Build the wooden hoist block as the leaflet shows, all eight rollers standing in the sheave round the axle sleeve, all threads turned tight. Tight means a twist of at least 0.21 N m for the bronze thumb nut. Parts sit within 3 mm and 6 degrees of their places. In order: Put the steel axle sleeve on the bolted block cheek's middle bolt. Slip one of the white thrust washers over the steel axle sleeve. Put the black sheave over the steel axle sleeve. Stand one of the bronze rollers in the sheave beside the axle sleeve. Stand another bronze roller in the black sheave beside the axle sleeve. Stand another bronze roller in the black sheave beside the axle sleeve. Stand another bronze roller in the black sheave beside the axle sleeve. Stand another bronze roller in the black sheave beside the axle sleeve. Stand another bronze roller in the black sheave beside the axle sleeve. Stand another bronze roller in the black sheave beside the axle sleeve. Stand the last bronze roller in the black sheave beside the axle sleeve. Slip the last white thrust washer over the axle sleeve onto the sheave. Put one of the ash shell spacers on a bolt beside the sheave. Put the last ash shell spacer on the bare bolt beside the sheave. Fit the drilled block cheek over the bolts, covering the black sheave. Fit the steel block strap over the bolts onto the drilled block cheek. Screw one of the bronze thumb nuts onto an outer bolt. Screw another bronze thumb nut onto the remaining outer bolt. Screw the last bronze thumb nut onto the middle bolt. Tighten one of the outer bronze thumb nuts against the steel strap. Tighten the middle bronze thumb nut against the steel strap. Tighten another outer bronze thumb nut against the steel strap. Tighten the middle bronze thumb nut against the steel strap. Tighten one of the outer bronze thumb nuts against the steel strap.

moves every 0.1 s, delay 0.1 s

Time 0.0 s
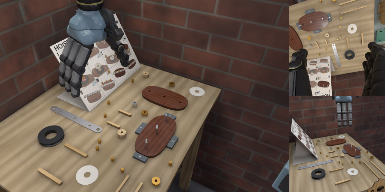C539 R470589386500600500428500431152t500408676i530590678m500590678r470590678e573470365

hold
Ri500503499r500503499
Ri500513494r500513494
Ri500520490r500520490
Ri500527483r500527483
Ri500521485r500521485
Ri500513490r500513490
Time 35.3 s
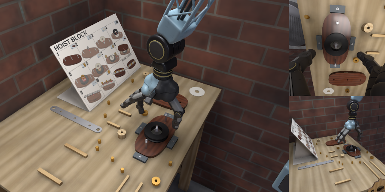C539 R514645402498600501413497549113t500430676i530625656m500566679r470625657e563476365

Rt500499501m500502500
Rt500493502m500508501
Rt500486502m500516501
Rt500484501m500517500
Rt500485499m500515499
hold
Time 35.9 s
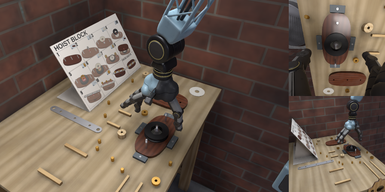C539 R514645402498600501413497549152t500411677i530625657m500589679r470625657e563476365

Rt500494498
hold
hold
R497498502500498500500t500502500m500496500
R494497503500496500500t500506500m500493500
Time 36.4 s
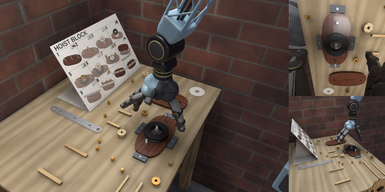C539 R514645402498600501413497548152t500408676i530625657m500589679r470625657e563476365

R493497504500496500500t500509500m500491499
R492497504500495500500t500510499m500490499
R490498505500493500500t500510499m500490499
R488501506500491500500t500508500m500490500
R487502507500491500500t500507500m500490500
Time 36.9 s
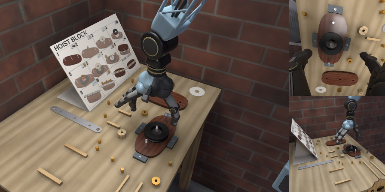C539 R508644405498600501407497537127t500423676i530625657m500573678r470625657e562478367

R487502507500490500500t500506500m500490500
R487502506500490500500t500507500m500489500
R488503506500490500500t500508500m500489500
R488503507500490500500t500508500m500489500
R488503506500490500500t500508500m500489500
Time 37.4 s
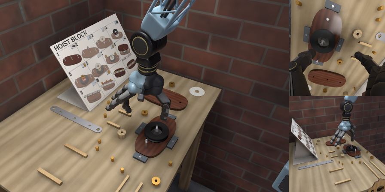C539 R501645408498600500402498519100t500433676i530625657m500556678r470625657e559481372

R487503506500490500500t500509500m500489498
R487503506500490500500t500509500m500489493
R487503506500490500500t500509500m500489488
R488503506500490500500t500509500m500490485
R488504507500491500500t500509499m500490489
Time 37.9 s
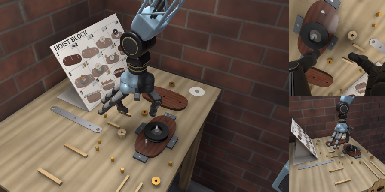C539 R494647411499600500400499499069t500445676i530625657m500537665r470625657e556486376

R487504507500491500500t500509495m500490494
R487504506500490500500t500510490m500490498
R488504506500490500500t500511486m500489500
R488504506500490500500t500510486m500495500
R487503506500490501500t500510491m500495500
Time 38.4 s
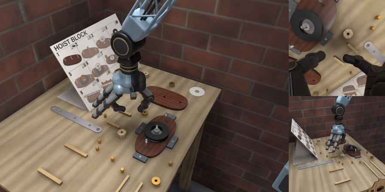C539 R487649415499600499402499480037t500462662i530625657m500523660r470625657e553490381

R488504506500490500500t500508496m500496500e493508505
R488505506500490500500t500507499
R487504506500490500500t500506500
R488505506500490500500t500506501
R488504506501491500500t500505500
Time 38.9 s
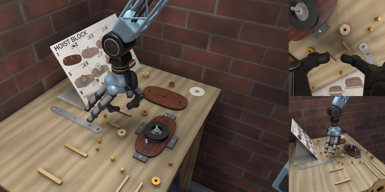C539 R480652418500600499408499462023t500473658i530625657m500519660r470625657e549496385

R488504506501491500500t500505500
R488505505500490501500t500501500
R487505507500490501500t500501499i500498502m500497499r500499501
R488505507500490500500t500501500i500500501m500501500r500500501
R488505505500490500500t500501500m500499500
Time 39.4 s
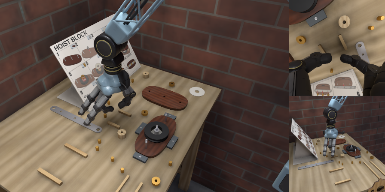C539 R473654421500600499416500445018t500476658i530624657m500518660r470625657e546501389

R488505506500490500500t500503500m500501500
R489506506500490500500
R488506506501490500500t500502500i500501499r500501499
R488506505501490500500
R489507505500490500500
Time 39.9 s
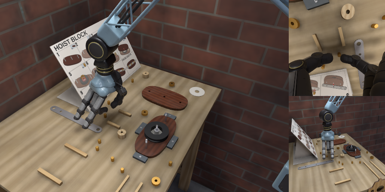C539 R467658424501600500429500430017t500479658i530623658m500519660r470623658e543508393

R489507506500491501500
R492508504500494501500r500502498
R495507502500497500500
R497508501
R497508502500499500500
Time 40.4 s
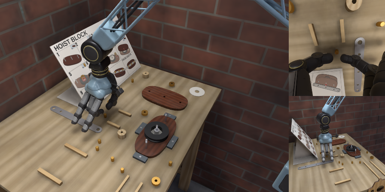C539 R462662426501600499436500423017t500479658i530623658m500519660r470623659e541514396

hold
R500501500
hold
R500500500
hold
R501503500
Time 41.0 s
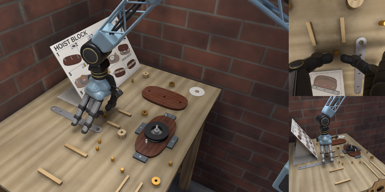C539 R462663427501600499437500423017t500479658i530623658m500519660r470623659e540515396

R501507500501500501500
R500509500
R500508500500500500500
R500505500
hold
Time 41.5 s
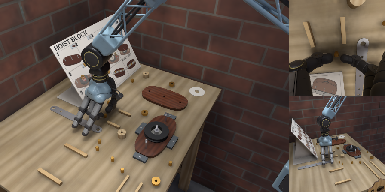C539 R462667427500600500437500423017t500479658i530623658m500519660r470623659e539517397

hold
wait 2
Rt500503500m500497500r500502498
Rt500505500m500496500
Rm500496500
Rt500504500m500496500
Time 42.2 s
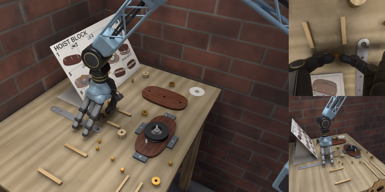C539 R462667427500600500437500423009t500482658i530623658m500515660r470622659e539517396

Rt500504500m500496500
Rt500504500m500496501
Rt500504500m500496501
Rt500500499i500501499m500498499r500502498
Rt500502497i500498501m500495496r500499500
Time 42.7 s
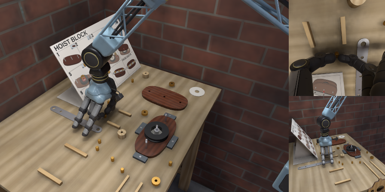C539 R462667427500600500437500423004t500485659i530623658m500512661r470622660e539517396

Rt500504496i500494505m500492494r500495504
Ri500492506m500493496r500493505
Ri500493505m500492496r500494504
Ri500496503r500497502
Ri500499501r500499500
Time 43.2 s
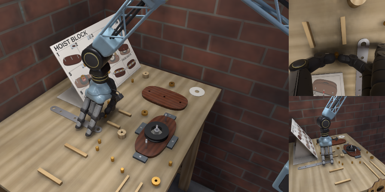C539 R462667427500600500437500423004t500485658i530608670m500512660r470607671e539517396

hold
R502495499
R505488498
R514479494
R527472487
